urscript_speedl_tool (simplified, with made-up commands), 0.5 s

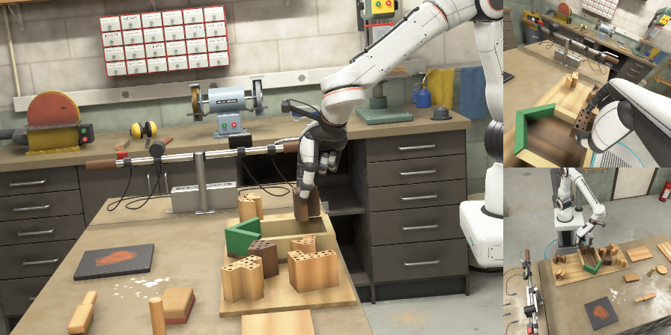R 82 430 1601, -27 96 -1, -3 0 100, 32, tips 21 31 176, 21 104 178, 9 64 90, -15 60 80, -31 59 72. Base. Camera 584, -2 22 97, 100 9 0

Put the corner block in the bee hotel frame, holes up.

speedl(in_tool([-0.003, -0.002, 0.003, -0.03, 0.01, 0.04]), a=5)
rq_move(223)
set_thumb([0.000, 0.000, 0.000])
set_index([0.000, 0.000, 0.000])
set_middle([0.000, 0.000, 0.000])
set_ring([0.000, 0.000, 0.000])
set_little([0.000, 0.000, 0.000])
set_base([0.000, 0.000, 0.000])
